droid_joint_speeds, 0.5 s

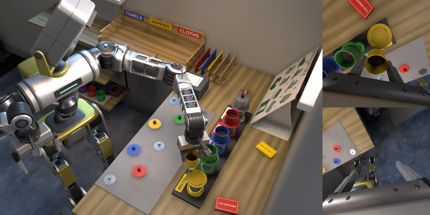R joints 118 64 -83 129 -59 106 -109, 287 -227 349, 0 0 -100, 0 -100 0, 110. L joints 78 34 -73 72 77 -97 7, 545 225 166, -1 0 -100, -47 -88 0, 57. Torso joints 463. Base. Camera 994 -350 1209, -50 47 -73, 69 72 -2

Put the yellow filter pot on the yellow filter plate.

[0.00, 0.00, 0.00, 0.00, 0.00, 0.00, 0.00, 0.00, 0.11, -0.44, -0.04, -0.75, -0.05, 0.07, -0.29, 0.54, -0.002, 0.000, 0.000, 0.000]
